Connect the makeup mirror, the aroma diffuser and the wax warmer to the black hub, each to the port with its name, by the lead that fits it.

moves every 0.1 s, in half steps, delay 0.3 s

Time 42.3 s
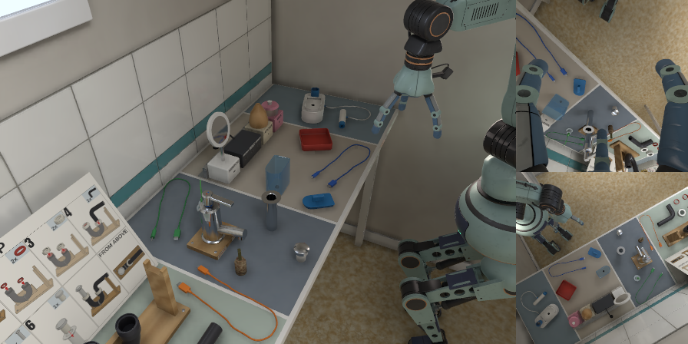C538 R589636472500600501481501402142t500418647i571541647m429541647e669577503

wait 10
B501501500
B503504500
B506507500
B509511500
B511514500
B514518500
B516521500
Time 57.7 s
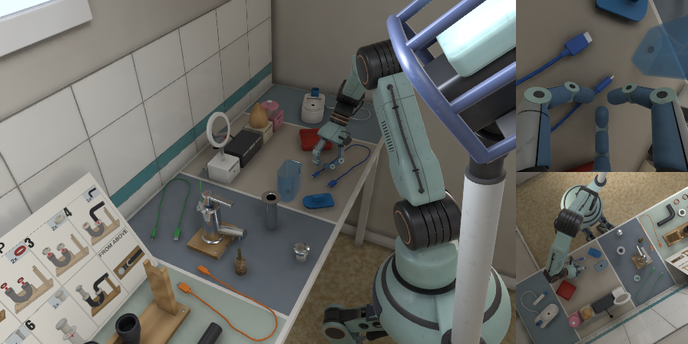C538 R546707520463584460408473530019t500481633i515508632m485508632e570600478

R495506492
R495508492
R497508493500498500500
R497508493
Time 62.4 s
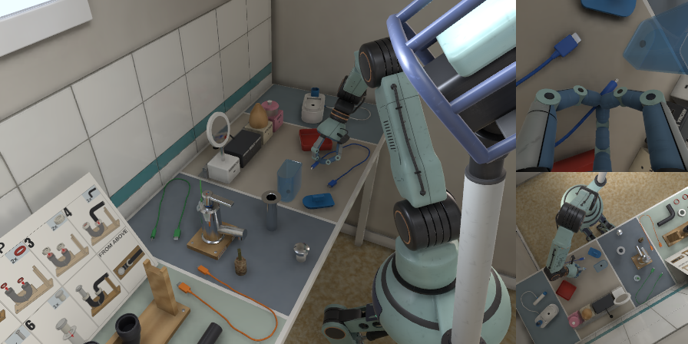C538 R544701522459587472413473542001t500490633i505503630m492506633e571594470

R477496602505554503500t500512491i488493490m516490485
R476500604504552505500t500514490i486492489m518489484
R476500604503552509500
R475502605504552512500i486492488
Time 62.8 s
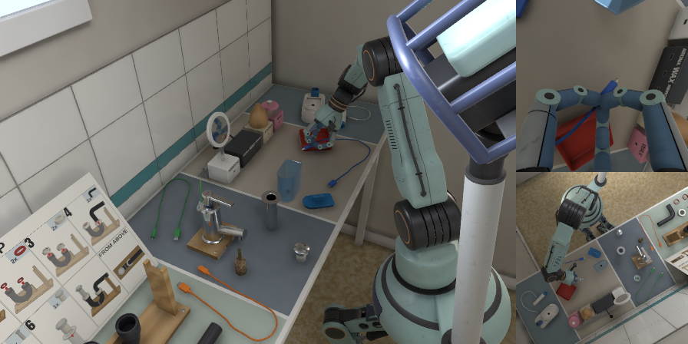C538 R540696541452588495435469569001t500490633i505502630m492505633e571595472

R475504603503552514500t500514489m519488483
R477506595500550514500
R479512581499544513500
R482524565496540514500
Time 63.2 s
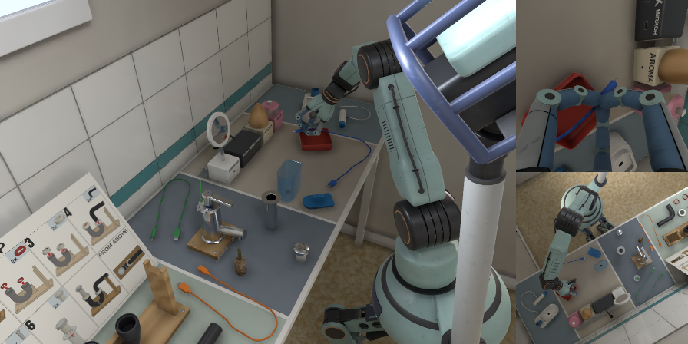C538 R534696565449585516468464588000t500491633i505503630m492506634e570602480

R486532548494534513500
R491536530494528510500
R493534515494520506500
R496526507495514504500t500512491i489494491m516490486
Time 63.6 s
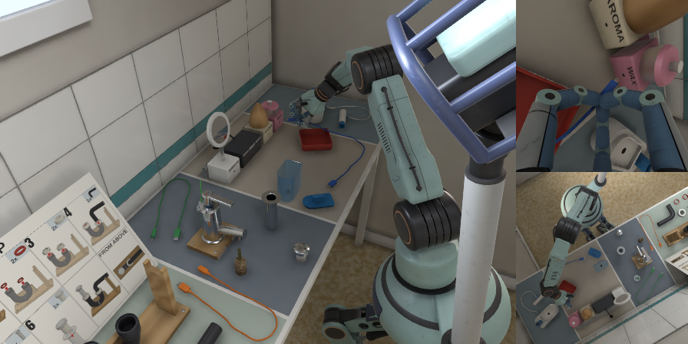C538 R530699580449581529498465594000t500490633i505503630m492506634e569607486

R498514503t500511492i490494492m514491488
R499506502499502502500
R500502500
hold
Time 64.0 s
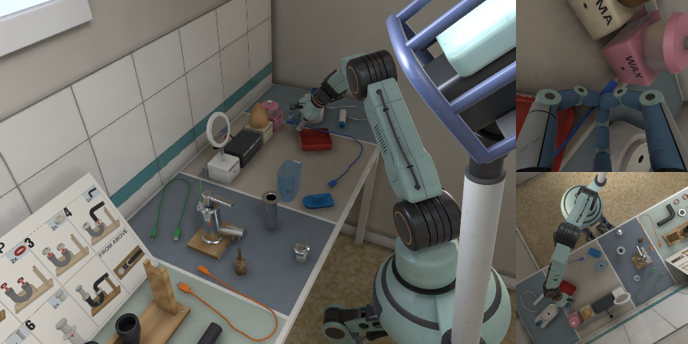C538 R529706585450579534516470594000t500490633i505503630m492506634e568612490

hold
R498500499
R494502501499502497500
R491502503
R488502504499502497500
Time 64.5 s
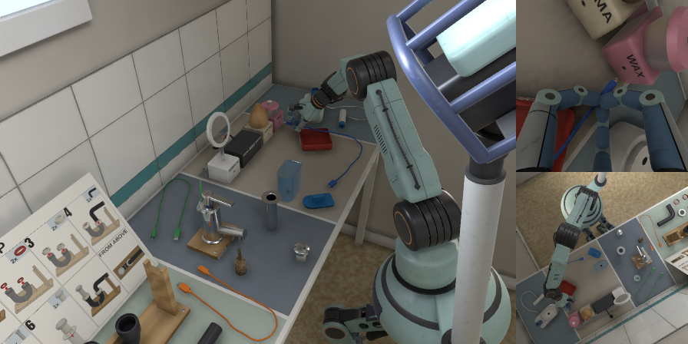C538 R529706585449579534516470594000t500490633i505503631m492506634e568612490

R488502504
R488500504
R490500505
R491500503500502500500
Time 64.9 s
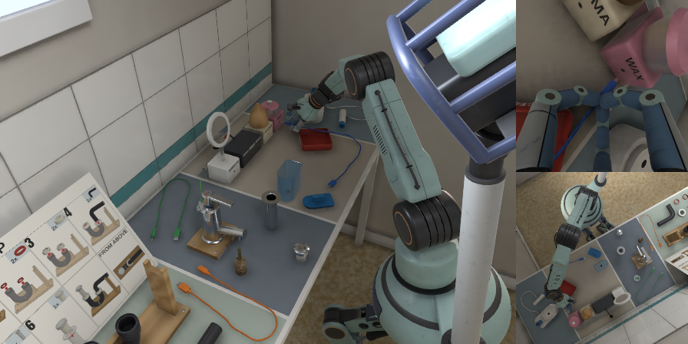C538 R527706585451580534517470594000t500490633i505503631m492506634e566613490

R491500503
R490500505500500500500
R490500505
R490500505
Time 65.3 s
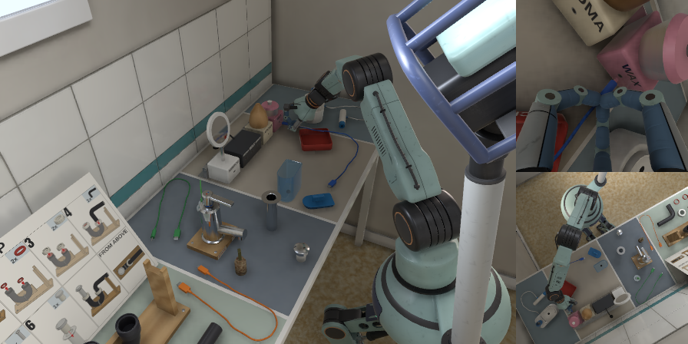C538 R525707586452581535518470594000t500490633i505503631m492506634e565614490

R486500507t500512491i488494491m516490486
R483502508t500513490i487493489m517489484
R483502508t500515489i486492488m519488483
R482502510i486492488m519489482
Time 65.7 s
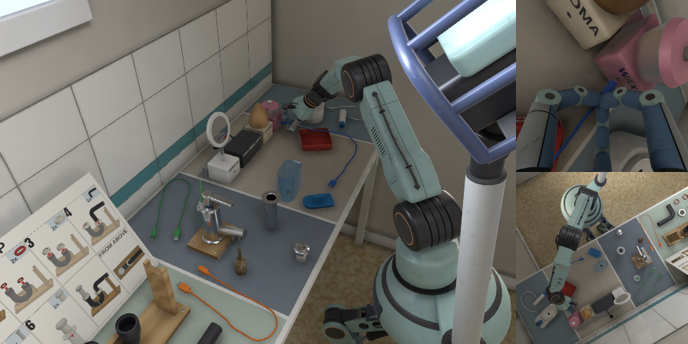C538 R523706587452581535518470594000t500490633i505502630m492505634e565615491

R479502510
R479502510m520489482
R477500509
R474500512
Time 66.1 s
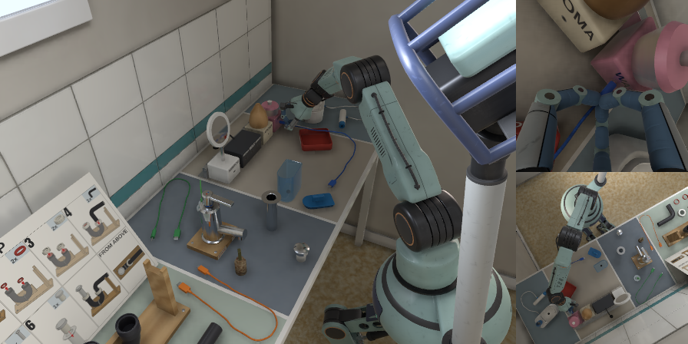C538 R521706588452581534518470594000t500490633i504502630m491505634e564616492

R472500513
R470500514
R496502502500500500500
R497502501
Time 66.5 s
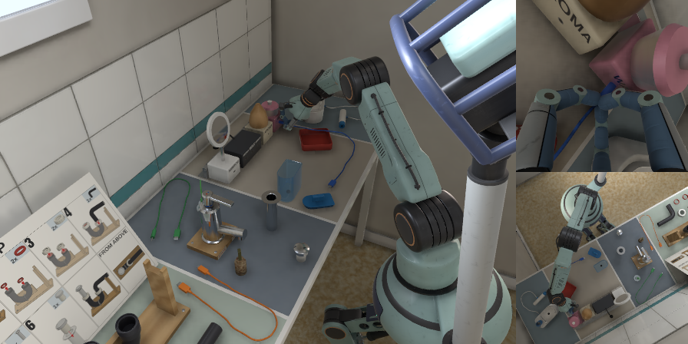C538 R521706589452581534517471594001t500490633i502502630m489505635e564617492

hold
hold
hold
hold
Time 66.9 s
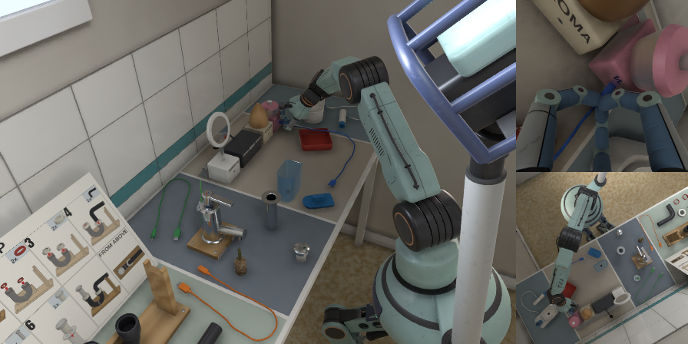C538 R521706588452581534517471594000t500490633i502502630m490506635e564616492

R497500498502500501500
R502500497
R502500497m522487481
Rt500513491i490492490m520488483
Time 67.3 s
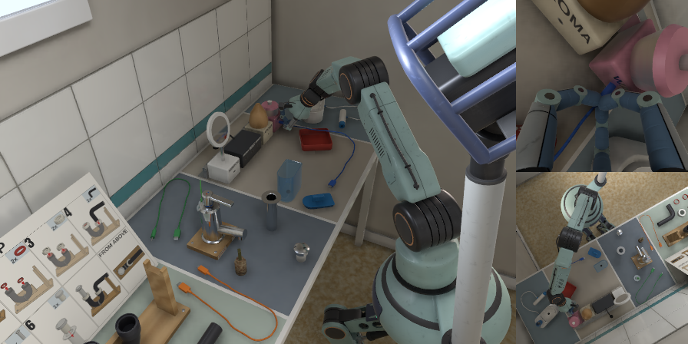C538 R521706588452581534517470594000t500491633i502502630m490506635e564616491

Rt500511492i492494492m517489486
hold
Ri492494492
Rt500506494i497497495m511492489
Rt500497498i506502500m502498495
Rt500492499i512506502m495502497
Rt500491501i512506503m493502499
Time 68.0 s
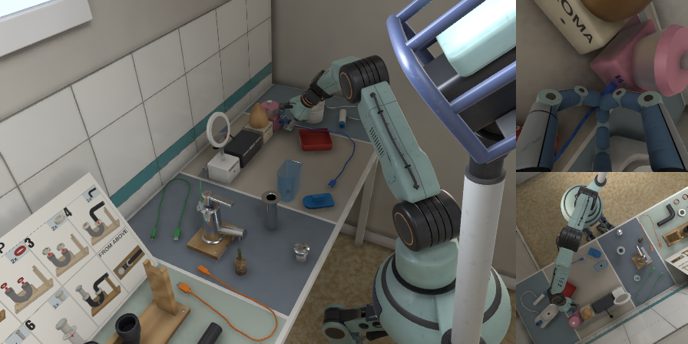C538 R521707588452581534517470594000t500491633i503503631m491507635e564616491

Rt500493501m492503500
Ri504502501m496502500
Ri503501501m499501500
Ri502501501
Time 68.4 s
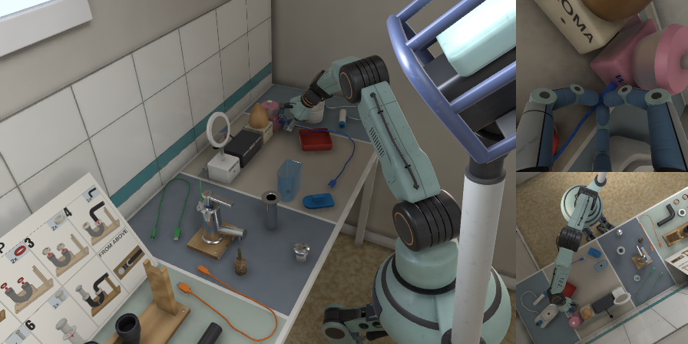C538 R521706588452581534517470594015t500483633i513508632m487508632e564615491

R500500500i502501501
Ri502501501
R503498499
R503494499
R504486498500502500500
R506476494503500499500i499500500
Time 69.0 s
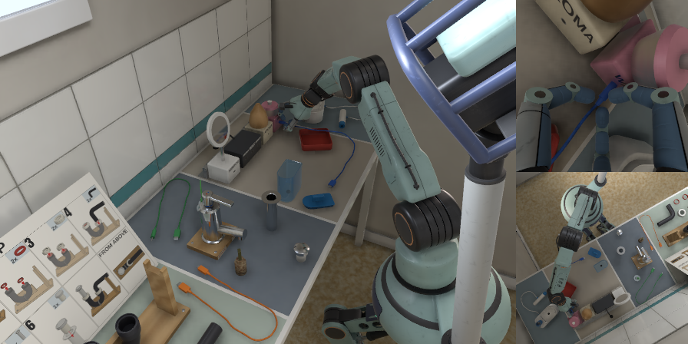C538 R522706588452581535517470594021t500481633i516509633m484509632e564615491

R509466489504494498500
R515458481506488494500
R523458465508480491500
R527466446506470487500
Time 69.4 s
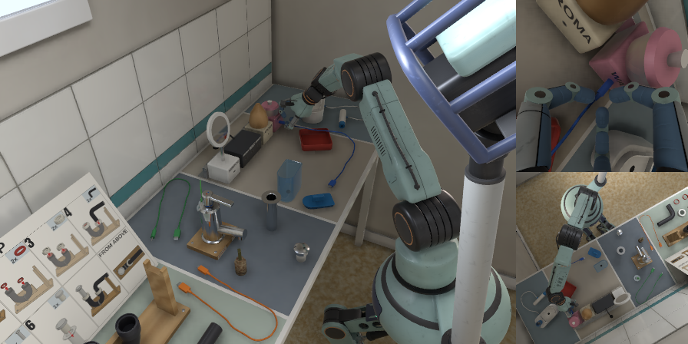C538 R523701587452580535516469594021t500481633i516509633m484509632e565612489

R535478427504460483500
R538490415503454481500
R542496408500452481500
R543498404497450482500
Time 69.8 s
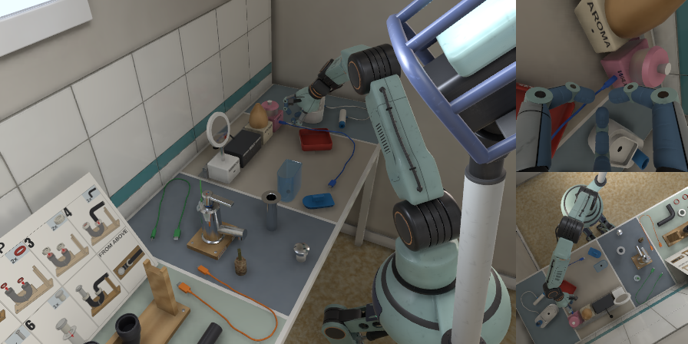C538 R529694575452583529492463593021t500481633i515509633m484509632e568603481

R543500404498448484500
R544502402497448486500
R545502403495450490500
R545500403494450491500
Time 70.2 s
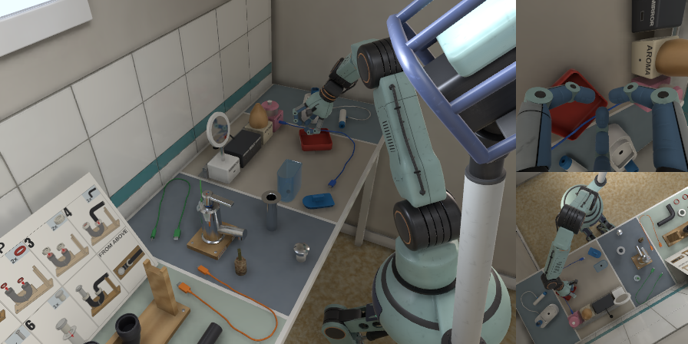C538 R538693554456589512455466583021t500481633i515509633m484509632e571595472

R544500405494450494500
R543502404493450496500
R539508409491450499500
R536516418487452501500
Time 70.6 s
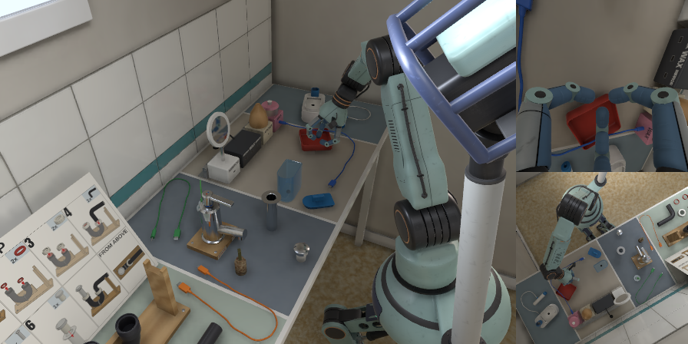C538 R548693533460591494426471561021t500481633i515509633m484509632e573590464

R528530437484456502500
R523540453483458504500
R514544471484466506500
R509544482485474505500
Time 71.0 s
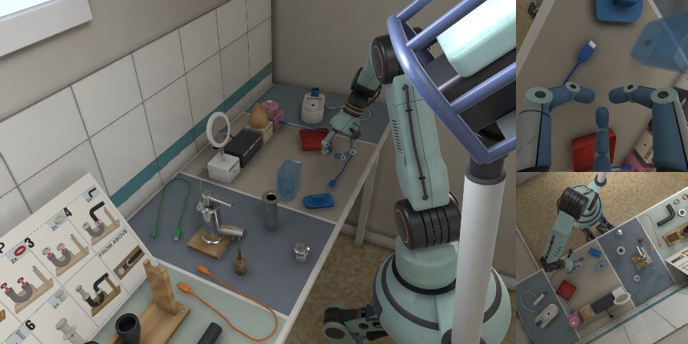C538 R556697514464590474410474534021t500481633i515509633m484509632e574589462

R505534489489482502500
R502522494493488503500
hold
R500504500
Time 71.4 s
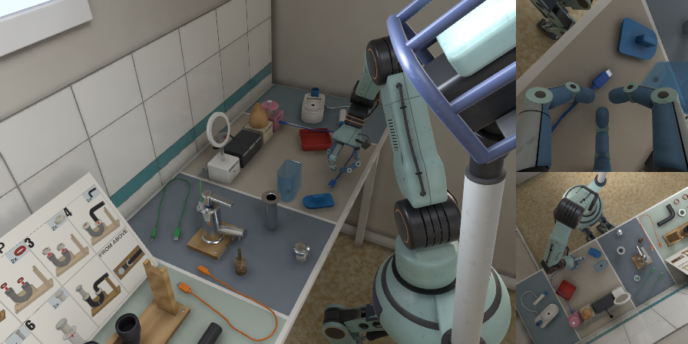C538 R558705509468585457405473517021t500481633i515509633m484509632e573594472

hold
R500500500
hold
hold
hold
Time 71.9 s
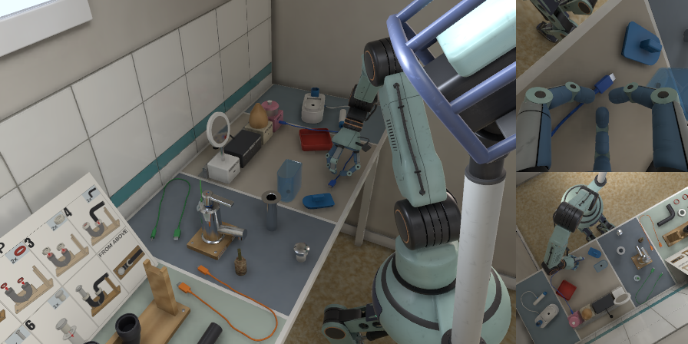C538 R558706509469584456405473516021t500481633i515509633m484509632e573595474

R503500499
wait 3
R498502499
R497506498
R496508495
R496510495
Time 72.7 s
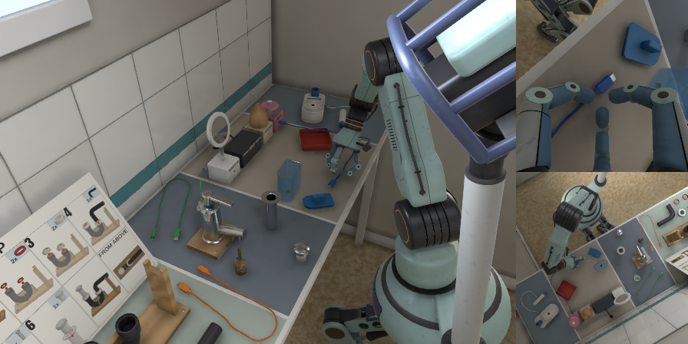C538 R558707509469584456405473516021t500481633i515509633m484509632e573595473

R496510495
R496510495
R494508494
R496508495
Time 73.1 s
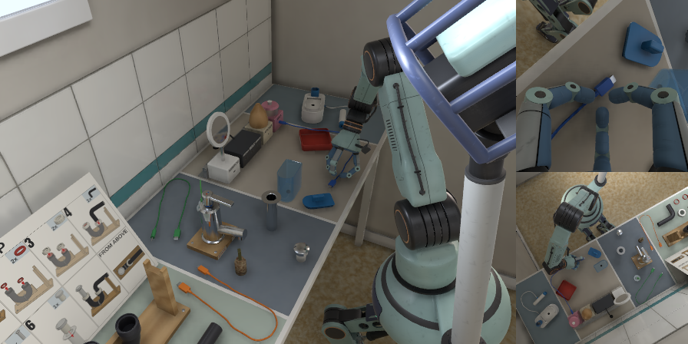C538 R558708508469584456405473516021t500481633i515509633m484509632e573596474

R498510496
R500512500
R500510500
R500510500
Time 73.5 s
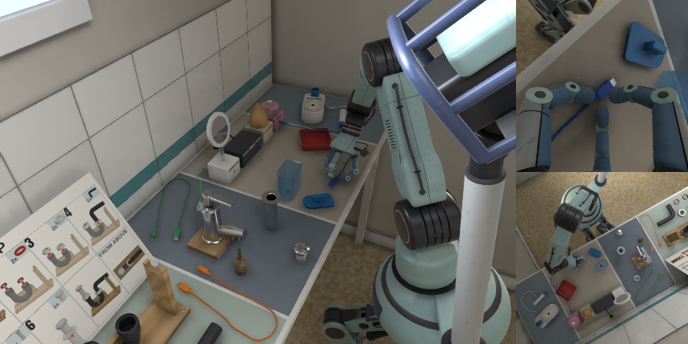C538 R557710507469584456405473516021t500481633i515509633m484509632e572596474

R500510500
R500500500
Rt500500501
hold
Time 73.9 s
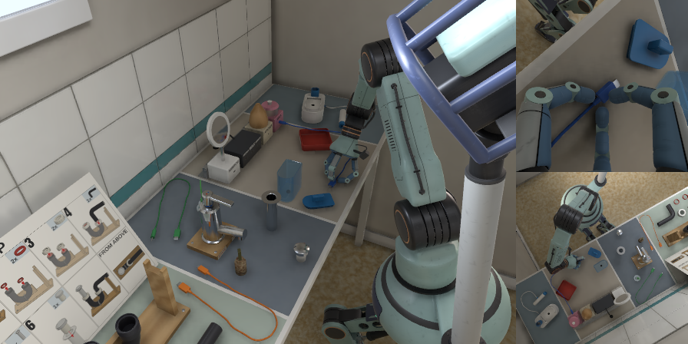C538 R557712507469584456405473516020t500482632i515509633m484509632e572597475

hold
hold
hold
Rt500501500i499499500m501499500
R500502500t500505500i495497500m504497500
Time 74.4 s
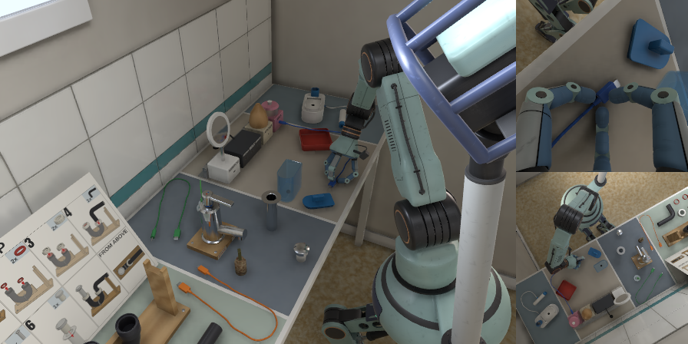C538 R557712507469584456405473516020t500482633i515509633m485509632e572597475

R500504500
R500504500t500505500i495497500m504497500
R500504500t500504500i495497499m504498500
R500504500t500504500i495497499m504498500
R500504500t500500499i499499499m501500500
R498506499t500502498i496498498m504498497
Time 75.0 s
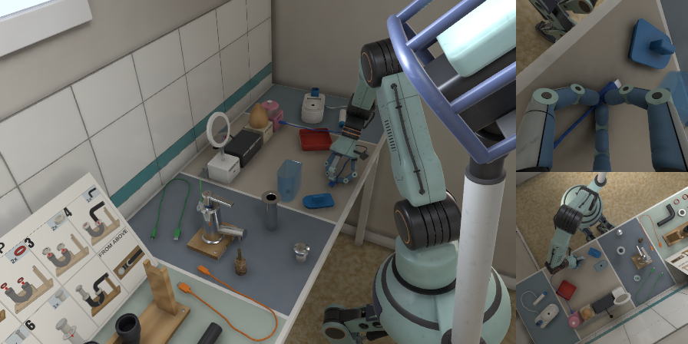C538 R557713507469584456405473516009t500488633i510506633m489506633e572597476

R498506499t500504497i494496497m506497496
hold
Ri495497498
R498500499
R498494499
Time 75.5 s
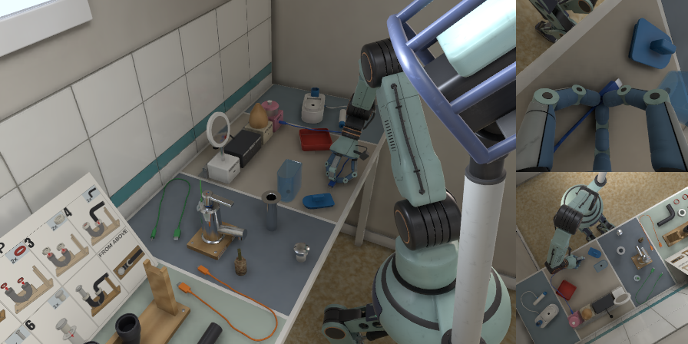C538 R557713507469584456405473516006t500489632i508505631m490506633e572597476

R500484500t500503498i497498499m505496496
R502476501t500504498i497498498
R502474504i496498498m506496496
R502478504498500499500
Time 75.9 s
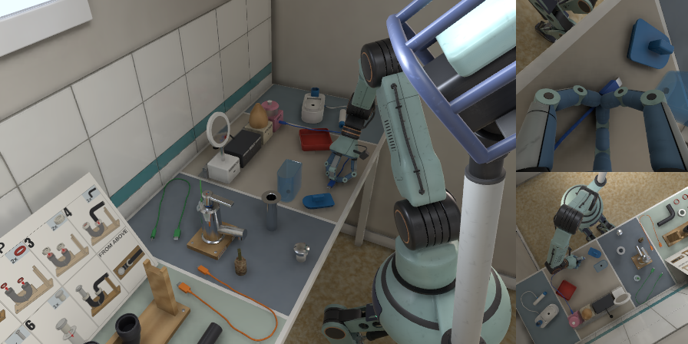C538 R557711507469584456405473515002t500490632i505503630m491506632e572597475

R502488501t500505497
R502496501
hold
hold
